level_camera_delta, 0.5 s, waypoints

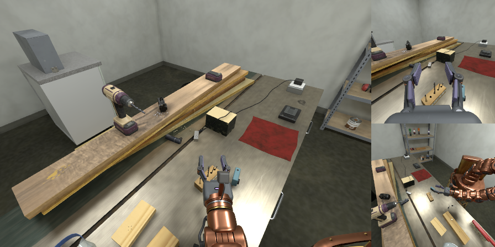R 73 434 341, 0 1 100, 100 0 0, 56. Camera 624, -1 64 77, 100 2 0

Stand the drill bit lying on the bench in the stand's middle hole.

R500487498501501500504
